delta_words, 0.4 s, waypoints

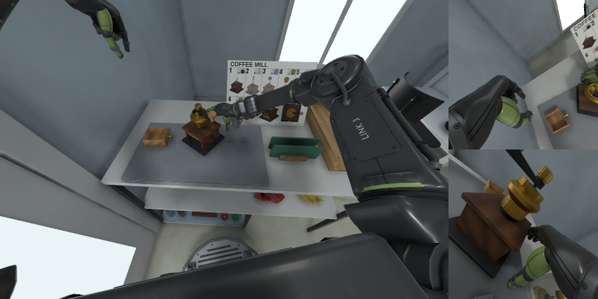R -33 494 555, -23 95 21, -87 -30 40, 96, tips 15 -12 123, 23 108 123, 4 106 125, -13 107 122, -28 103 103. L -300 163 507, 0 100 -1, 0 -1 -100, 19, tips 15 -23 124, 15 -71 125, 6 -44 74, -10 -40 66, -21 -39 60. Base. Camera 558, 0 78 62, 100 0 0

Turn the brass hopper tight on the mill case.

R left 7 near 7 ccw 2t500500500i505501499m500500500l500501499 L near 1 tipaway 0 close 1t500500500i500500500m500501500r500500499l500500500
